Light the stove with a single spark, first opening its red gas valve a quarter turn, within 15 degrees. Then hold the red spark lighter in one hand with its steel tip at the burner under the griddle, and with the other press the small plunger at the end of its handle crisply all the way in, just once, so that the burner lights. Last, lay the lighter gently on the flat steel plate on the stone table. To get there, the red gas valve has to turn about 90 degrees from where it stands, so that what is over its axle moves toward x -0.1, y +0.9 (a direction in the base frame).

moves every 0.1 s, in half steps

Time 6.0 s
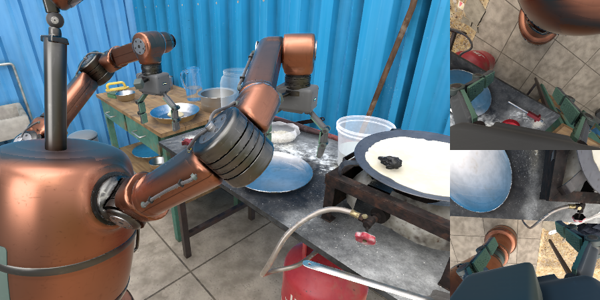C526 R542588431500600500584500446138e500550357 L439587483500600500416500554138e373546535

Re493540523 Le519536502
Re493540523 Le518536500
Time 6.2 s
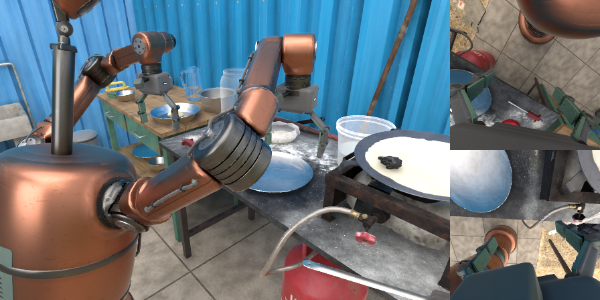C526 R542588431500600500584500446138e499553359 L439587483500600500416500554138e374549535

Re494542525 Le518536500
R500500500e495542527 Le520536500
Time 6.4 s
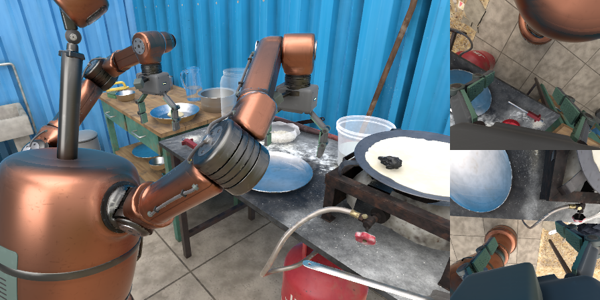C526 R542588431500600500584500446138e499556361 L439587483500600500416500554138e376552535

Re496538524 L498502501e518534500
Re496534524 Le517530499
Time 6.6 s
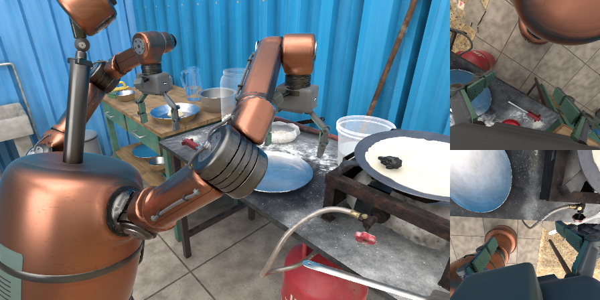C526 R542588432500600500584500446138e498559363 L439587483500600500416500554138e377555535

Re496528520 Le513526500
R498502501e497524517 Le513522498
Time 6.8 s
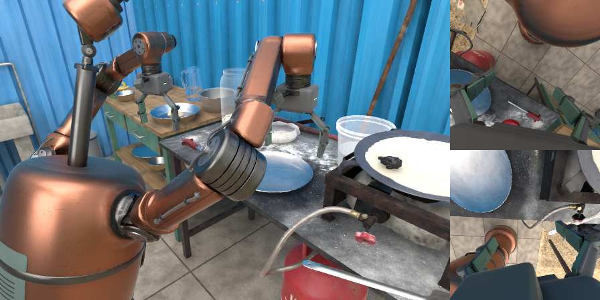C526 R542588431500600500584500446138e498562364 L439587483500600500416500554138e378557535

Re500518513 L500502500
hold
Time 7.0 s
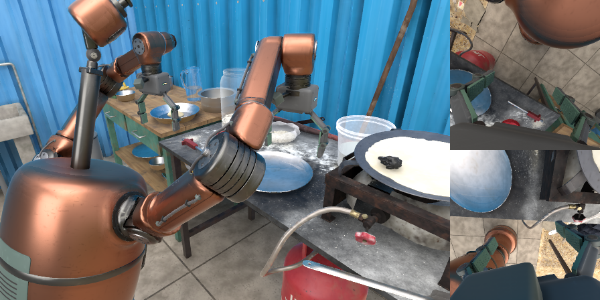C526 R542588432500600500584500446138e498563365 L439587483500600500416500554138e379558535

hold
hold
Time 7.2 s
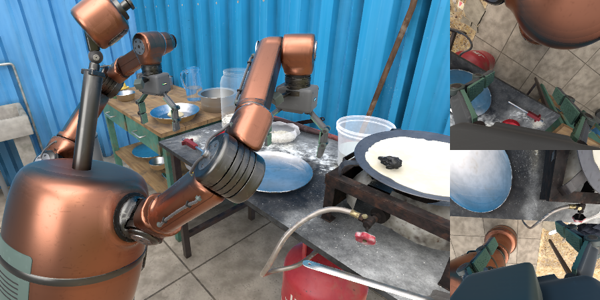C526 R542588432500600500584500446138e498564366 L439587483500600500416500554138e379559535

hold
hold
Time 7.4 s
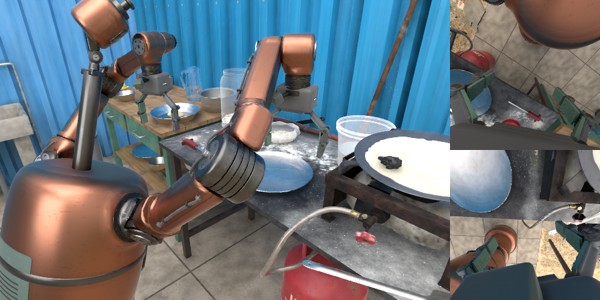C526 R542588432500600500584500446138e498564366 L439587483500600500416500554138e379559535

R508500507 L501504511497496499460
R519498517502498499460 L499508522497492499460e480504514
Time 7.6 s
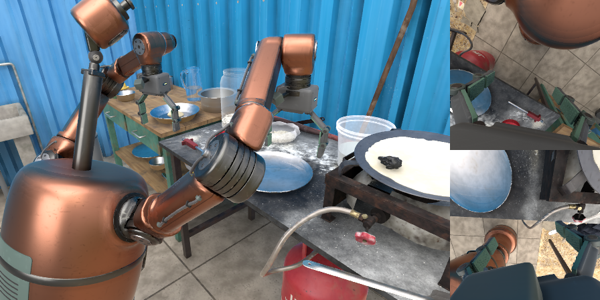C526 R542588432500600500584500446138e498564366 L439588483500600500416500554135e379559535

R539492537504498498460 L500514547494486496460e467512529
R560490556505496497460 L501522568491478495460e455520541
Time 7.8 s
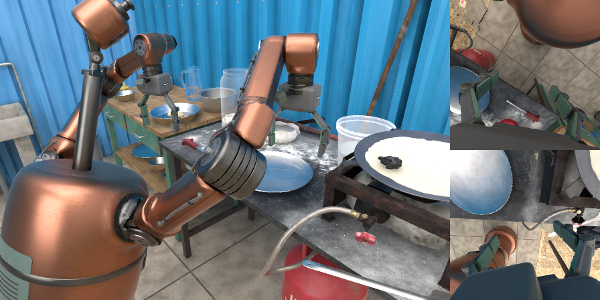C526 R545588434500600501584500446126e499564368 L439589487501600498414502551119e378559536

R579486573507496497460 L503526585487472495460e436518548
R590484583509494496460 L503532596487468495460e431522550
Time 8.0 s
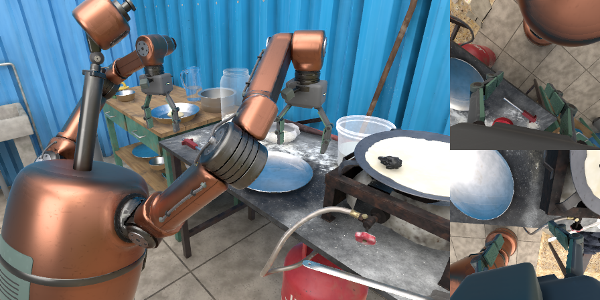C526 R551587440501600502585501447108e500562374 L439591493502600495410504544101e374561540

R586486579514494498464 L503534600484466494460e429526551
R574486567522494501500 L502534603486466493466
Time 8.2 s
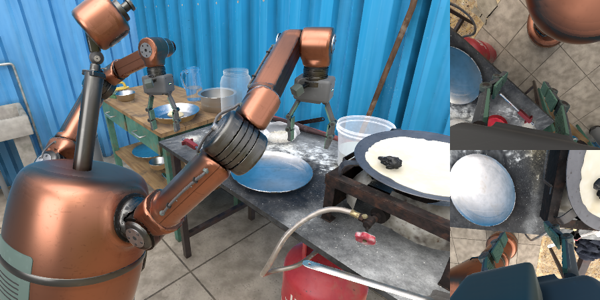C526 R557586446501600505586502449090e501559383 L439593501504600492407507536083e368563544

R554490550532492503500 L503534605484466494500
R534490530541492507500 L502534603486466493500
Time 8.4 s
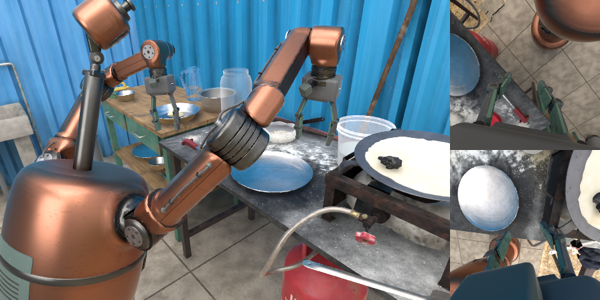C526 R561585450499599513587507451077e502559388 L440596509507599488404510527065e363566548

R520492515548490508500 L502532603486466493500
R511494508550490512500 L502534603486466493500
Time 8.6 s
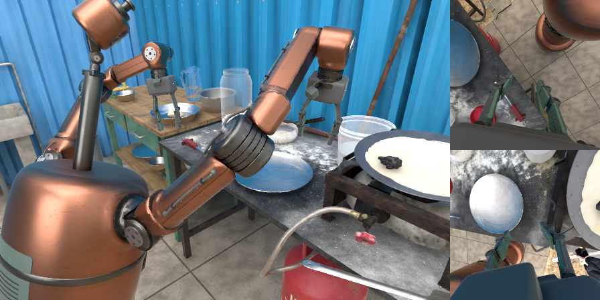C526 R563585451496597525588515454077e505562385 L440598516510598485402513518063e360569551

R507496506552490511500 L503534605485466496500
R504496505551490514500 L505534604483466497500e455538530
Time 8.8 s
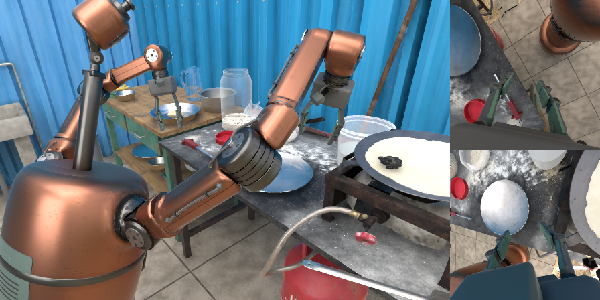C526 R564584451492592538588524459077e508567380 L440601524513597482401514509063e356573554

R504496503551490514500 L503534605484466499500e464536526
R504496503551490514500 L504534602482466500500e465534523
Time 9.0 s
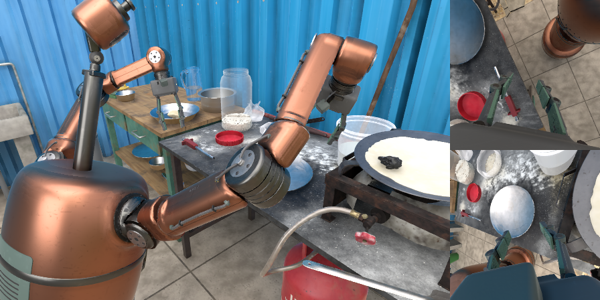C526 R564584451488586549588532465077e512574375 L440603532515597478401515500063e353575556

R502496504548490513500 L502532598484468499500e471536523
R502496508545490512500e596678516 L502532594482470500500
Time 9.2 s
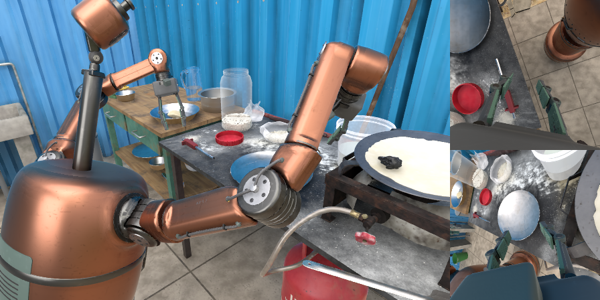C526 R564583451484579560588539472077e517585371 L441606539517595475402515490063e351578558

R500496504544490513500 L502530592485470501500
R498494490545494510500 L503532596483470501500
